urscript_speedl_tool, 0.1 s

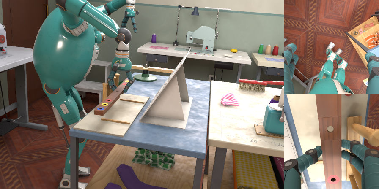R -70 411 1322, -1 100 0, -97 0 24, 30, tips 0 -24 145, 12 23 147, -12 23 146. L -79 248 2278, 0 100 1, 64 1 -77, 126, tips 0 75 145, 12 -74 147, -12 -74 147. Base. Camera 1325, 2 31 95, 100 -7 0

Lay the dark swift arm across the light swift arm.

speedl(in_tool([0.002, 0.004, -0.014, 0.00, 0.00, 0.00]), a=5) # right
rq_move(224) # right
set_thumb([0.000, 0.000, 0.000]) # right
set_index([0.000, 0.000, 0.000]) # right
set_middle([0.000, 0.000, 0.000]) # right
speedl(in_tool([0.000, 0.000, 0.000, 0.00, 0.00, 0.00]), a=5) # left
rq_move(0) # left
set_thumb([0.000, 0.000, 0.000]) # left
set_index([0.000, 0.000, 0.000]) # left
set_middle([0.000, 0.000, 0.000]) # left
set_base([0.000, 0.000, 0.00])
